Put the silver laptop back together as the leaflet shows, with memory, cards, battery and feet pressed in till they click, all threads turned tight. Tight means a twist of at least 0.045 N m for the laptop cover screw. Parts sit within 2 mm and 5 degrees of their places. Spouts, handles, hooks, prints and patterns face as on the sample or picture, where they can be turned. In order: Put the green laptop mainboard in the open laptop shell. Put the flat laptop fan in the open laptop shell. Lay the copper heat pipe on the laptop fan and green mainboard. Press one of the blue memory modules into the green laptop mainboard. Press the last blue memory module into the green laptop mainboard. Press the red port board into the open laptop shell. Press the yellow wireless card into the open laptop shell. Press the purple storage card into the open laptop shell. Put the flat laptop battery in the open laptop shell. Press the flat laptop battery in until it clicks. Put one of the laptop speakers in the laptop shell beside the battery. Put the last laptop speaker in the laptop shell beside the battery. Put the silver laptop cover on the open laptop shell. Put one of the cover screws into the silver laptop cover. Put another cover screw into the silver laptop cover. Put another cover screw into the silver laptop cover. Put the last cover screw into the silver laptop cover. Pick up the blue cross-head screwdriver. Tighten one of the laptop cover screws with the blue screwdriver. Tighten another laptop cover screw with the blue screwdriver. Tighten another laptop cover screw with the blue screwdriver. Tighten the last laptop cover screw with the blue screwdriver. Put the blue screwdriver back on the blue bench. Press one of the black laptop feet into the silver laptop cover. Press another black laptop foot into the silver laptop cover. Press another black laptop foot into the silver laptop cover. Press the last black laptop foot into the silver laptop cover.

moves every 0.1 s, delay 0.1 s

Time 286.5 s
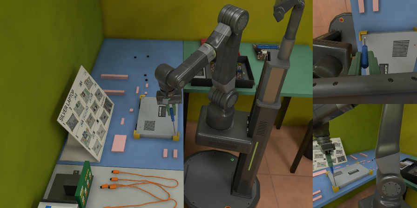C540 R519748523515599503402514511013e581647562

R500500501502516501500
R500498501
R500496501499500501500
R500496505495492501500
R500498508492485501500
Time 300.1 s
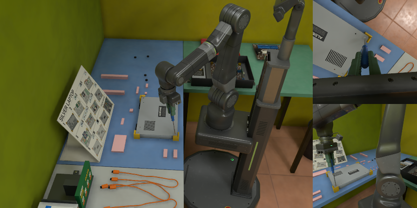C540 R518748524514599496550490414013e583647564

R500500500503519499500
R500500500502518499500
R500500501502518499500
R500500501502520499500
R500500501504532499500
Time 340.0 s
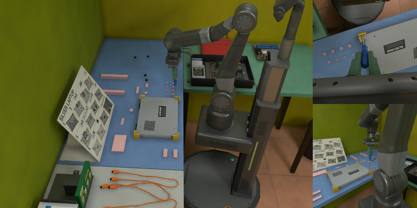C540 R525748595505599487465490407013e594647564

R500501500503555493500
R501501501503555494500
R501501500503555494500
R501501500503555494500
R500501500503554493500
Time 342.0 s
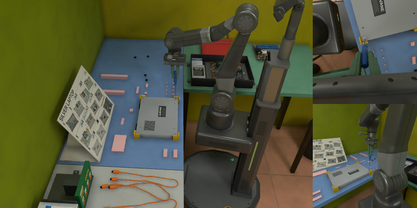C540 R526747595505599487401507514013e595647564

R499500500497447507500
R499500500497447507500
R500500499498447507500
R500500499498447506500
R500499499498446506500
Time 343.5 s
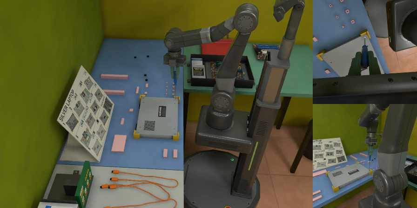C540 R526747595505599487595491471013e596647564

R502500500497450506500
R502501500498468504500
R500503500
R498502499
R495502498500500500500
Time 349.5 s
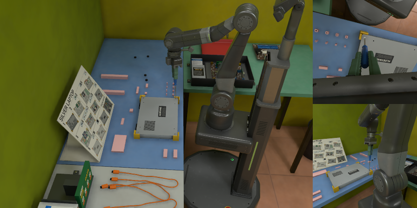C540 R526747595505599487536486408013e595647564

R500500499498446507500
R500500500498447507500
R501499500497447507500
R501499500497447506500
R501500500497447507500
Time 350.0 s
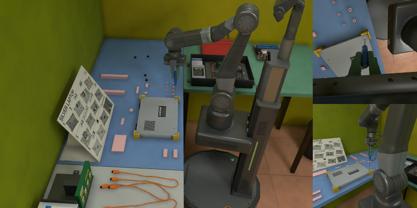C540 R526747595505599487598493480013e596647564

R502501500498450506500
R502502500499468504500
R500502499
R498502499
R496502498499500500500
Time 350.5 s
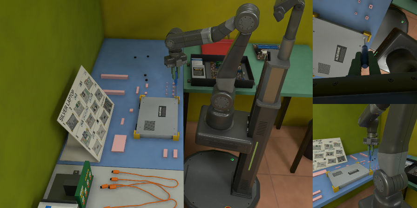C540 R526748595505599488593499537013e596647564

R496502500
R498502503
R501501504
R502501504
R501500501502504501500
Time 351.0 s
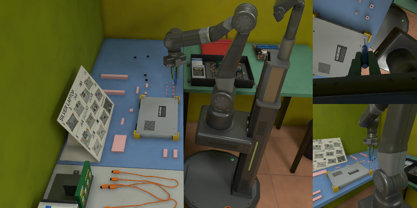C540 R526748595506599486593500538013e594647564

R500501498503507499500
hold
R500501499501503500500
hold
hold
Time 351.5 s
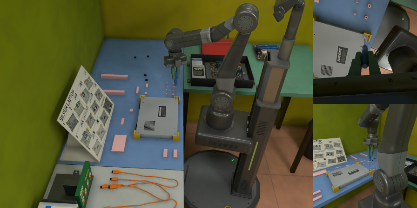C540 R526748595505599487595499531013e595647564

R499501500501518498500
R499501500502537495500
R499501500503549494500
R499501500503553494500
R499501500503554493500
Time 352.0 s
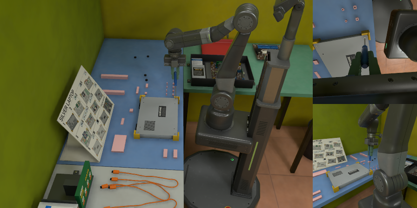C540 R526748595505599487597492478013e595647564

R499501500503555493500
R499501500503555493500
R499501500503555493500
R499501501503555493500
R500501501503555493500
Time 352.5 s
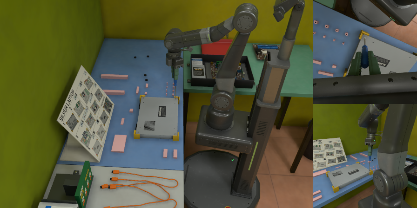C540 R526748595505599488533486407013e595647564

R500501501503555494500
R500501501503554494500
R500501501503554493500
R500501500503555493500
R500501500503555493500
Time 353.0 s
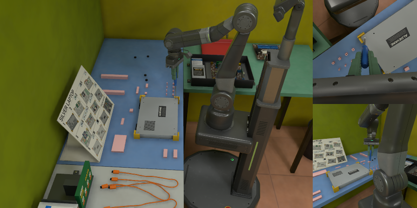C540 R526748595505599487439493421013e594647564

R500501500503554494500
R501501500503554494500
R501501500503555494500
R500501500503555493500
R500501500503555493500
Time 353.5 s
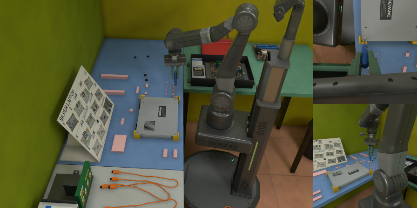C540 R526748595505599488401506509013e595647564

R500501500503554494500
R501501499503554494500
R500501499503555494500
R500500499503551494500
R500499500502531496500
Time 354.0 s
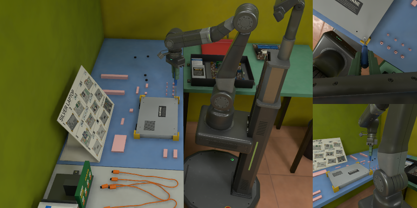C540 R526748595505599487454514588013e595647564

R500497500501506500500
R500496500499478503500
R499498501498457506500
R499500501497448506500
R499500500497447506500
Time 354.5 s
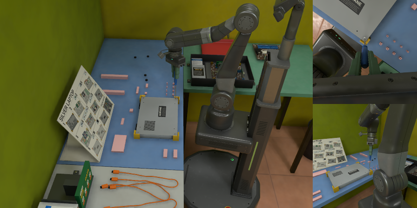C540 R526747595505599488433512574013e596647564

R499500500497447507500
R499500500497447507500
R500500500497446507500
R499500500497446507500
R499500500498447507500
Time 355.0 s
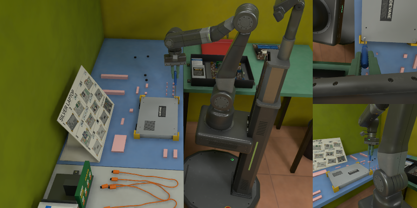C540 R526747595505599487401503484013e595647564

R499500499498447506500
R500500499497446506500
R500500499497446506500
R500500499497447507500
R500499499497447507500
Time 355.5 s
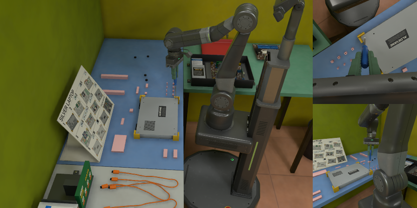C540 R526748595505599488459491409013e595647564

R500499500497447507500
R500500499498447507500
R500500499498447507500
R500500499497446507500
R500500500497446506500
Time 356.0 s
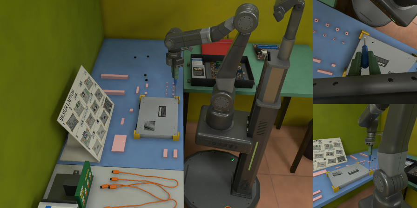C540 R526747595505599488554487417013e596647564

R501500500498447506500
R501499499497447507500
R501499499497447507500
R502500500497446507500
R502501500498450506500
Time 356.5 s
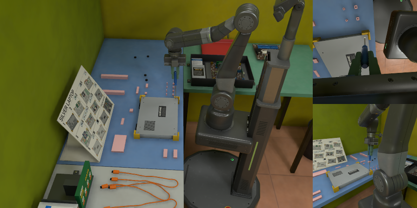C540 R526747594505599488600495500013e596647564

R501502500498469504500
R500502500499488502500
R498502499
R496502498
R496502500
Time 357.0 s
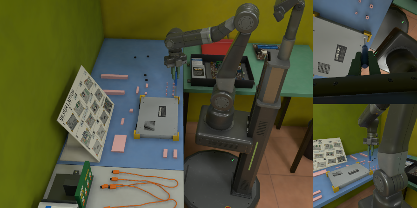C540 R526748594505599488593500538013e596647564

R498502503
R501501504
R502501504501502501500
R501500501502504500500
R500501498502507499500
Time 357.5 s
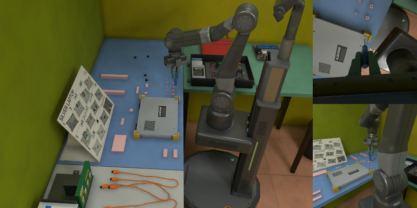C540 R526748595505599486593500536013e595647564

hold
R500501499501502500500
hold
hold
R499501500501519498500
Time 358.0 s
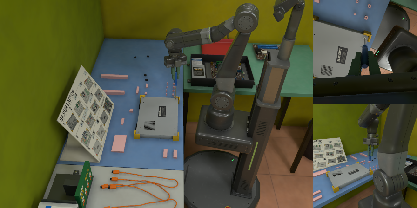C540 R526748595505599487595499532013e596647564

R499501500502538495500
R499501500503549494500
R499501500503553494500
R499501500503554493500
R499501500503555493500
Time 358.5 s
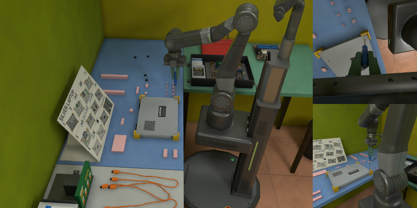C540 R526748595505599487591490459013e595647564

R499501500503555493500
R499501501503552494500
R499501501502540495500
R500501500501527497500
R500501500501520498500
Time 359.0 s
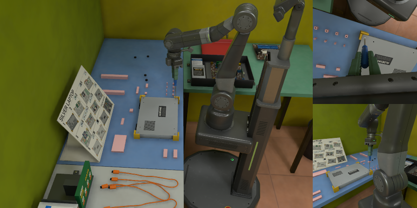C540 R525748595506599487528486405013e595647564

R500501500501519498500
R499501500501519498500
R500501500501521498500
R500501500502533496500
R500501501503546494500
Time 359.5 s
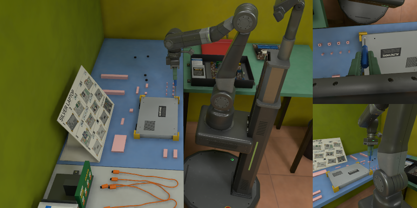C540 R526748595505599488491488401013e595647564

R500501501503553494500
R500501501503555494500
R500501501503555493500
R500501501503555493500
R500501500503555494500
